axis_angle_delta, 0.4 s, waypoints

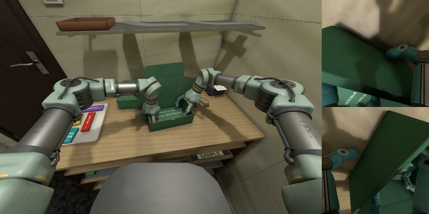R 592 -142 31, -12 37 -92, -27 88 39, 83, tips 0 -47 146, 44 25 146, -44 25 146. L 538 60 7, 3 6 -100, 22 97 7, 45, tips 0 30 134, 27 -15 133, -27 -15 133. Base. Head 0 43. Camera 109 0 517, 73 0 -69, 0 -100 0

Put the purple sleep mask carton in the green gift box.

right position: 0.2 -1.0 5.7; rotation: 0.92 0.38 0.00 2.2; gripper: 8.7; thumb: 0.0 -0.5 0.0; index: 0.0 0.0 0.0; middle: 0.0 0.0 0.0
left position: -0.1 0.0 2.3; rotation: 0.00 0.01 1.00 17.3; gripper: 4.7; thumb: 0.0 0.2 -0.1; index: 0.0 -0.1 0.0; middle: 0.0 -0.1 0.0
